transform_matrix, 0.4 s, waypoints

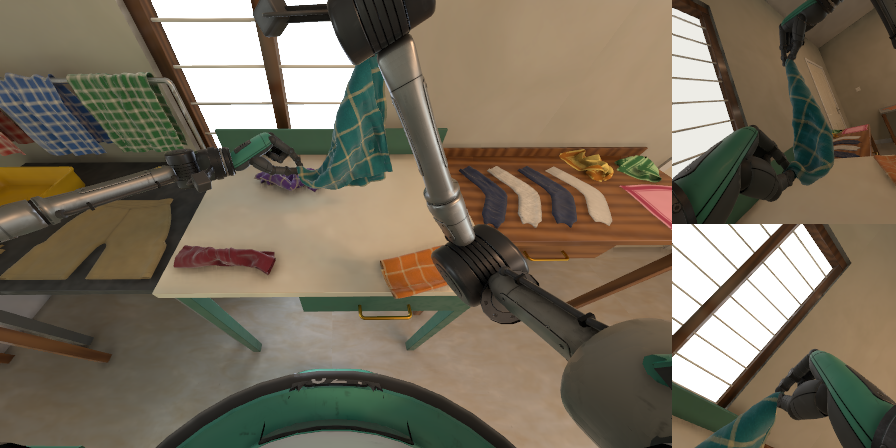R 543 -56 1302, 69 -15 -71, 71 -7 70, 0, tips 14 41 125, 18 53 126, 6 45 63, -10 43 56, -22 41 51. L 533 94 1074, 15 -76 -64, -49 50 -71, 0, tips 16 -40 123, 16 -55 124, 7 -45 63, -10 -43 56, -22 -42 51. Base. Head 0 48. Camera 96 0 1393, 64 0 -77, 0 -100 0
right matrix: 0.158 0.708 0.688 0.543 0.986 -0.071 -0.153 -0.056 -0.060 0.702 -0.709 1.302; gripper: 0.000; thumb: 0.014 0.041 0.125; index: 0.018 0.053 0.126; middle: 0.006 0.045 0.063; ring: -0.010 0.043 0.056; little: -0.022 0.041 0.051
left matrix: -0.856 -0.494 0.152 0.533 -0.423 0.500 -0.755 0.094 0.297 -0.711 -0.637 1.074; gripper: 0.000; thumb: 0.016 -0.040 0.123; index: 0.016 -0.055 0.124; middle: 0.007 -0.045 0.063; ring: -0.010 -0.043 0.056; little: -0.022 -0.042 0.051
base: 0.000 0.000 0.000
head: 0.001 0.839

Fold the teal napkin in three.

right matrix: 0.157 0.708 0.689 0.543 0.986 -0.070 -0.153 -0.056 -0.061 0.703 -0.709 1.302; thumb: 0.017 0.055 0.119; index: 0.019 0.038 0.120; middle: 0.007 0.045 0.063; little: -0.021 0.041 0.051
left matrix: -0.856 -0.494 0.155 0.533 -0.425 0.500 -0.755 0.095 0.295 -0.711 -0.638 1.075; gripper: 0.001; thumb: 0.016 -0.046 0.121; index: 0.017 -0.047 0.121; little: -0.021 -0.041 0.051
